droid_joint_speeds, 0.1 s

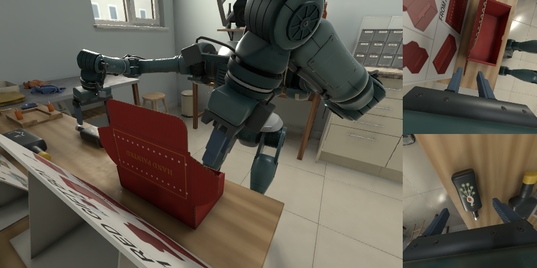R joints 81 61 -70 94 -109 110 -61, 478 -413 874, 0 -29 -96, 100 -3 1, 100. L joints 90 24 -57 56 -91 107 -55, 588 164 979, -1 -34 -94, -100 -2 2, 33. Torso joints 258. Base. Camera 840 294 1155, -75 -48 -45, -54 84 1

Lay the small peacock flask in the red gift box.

[-0.01, 0.01, -0.08, 0.05, -0.07, -0.03, 0.01, 0.09, 0.04, -0.08, -0.10, -0.11, -0.12, 0.00, -0.09, 0.70, 0.014, 0.000, 0.000, 0.00]
